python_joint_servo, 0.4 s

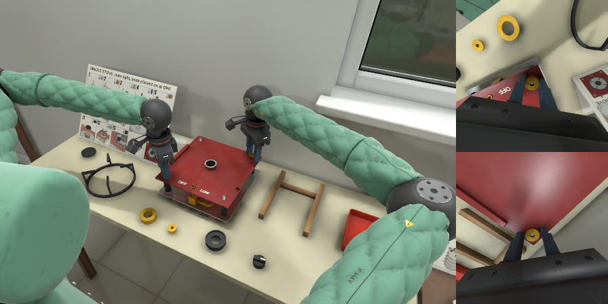R joints 99 14 -95 90 -81 87 -81, 767 140 102, 0 0 -100, 39 92 0, 36. L joints 117 70 -110 138 99 -87 40, 516 300 100, 0 0 -100, 44 90 0, 27. Torso joints 460. Base. Camera 121 -279 731, 60 49 -63, 64 -76 2
right.servo_j([1.737, 0.244, -1.656, 1.572, -1.418, 1.520, -1.418])
right.gripper.move(0.036)
left.servo_j([2.037, 1.219, -1.923, 2.409, 1.729, -1.511, 0.704])
left.gripper.move(0.027)
torso.move(0.460)
base.move(0.000, 0.000, 0.000)

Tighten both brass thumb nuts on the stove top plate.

right.servo_j([1.703, 0.244, -1.616, 1.569, -1.448, 1.554, -2.284])
left.servo_j([2.010, 1.220, -1.894, 2.410, 1.725, -1.527, -0.191])
left.gripper.move(0.018)
